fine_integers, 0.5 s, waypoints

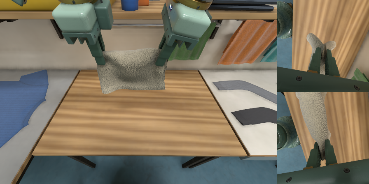R 433 -55 375, 19 21 -96, 98 -3 19, 11. L 438 94 375, 17 0 -98, 98 -3 17, 11. Base. Head 0 48. Camera 188 0 522, 67 0 -74, 0 -100 0
43343,-5522,37496,-21954,-21819,-4438,1094,43796,9442,37545,21672,20974,1909,1080,0,0,0,2,8384

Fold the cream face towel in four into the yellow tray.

43361,-5478,42567,-21860,-21952,-4530,599,43836,9438,42583,21599,21004,1940,642,3,3,1,2,8377
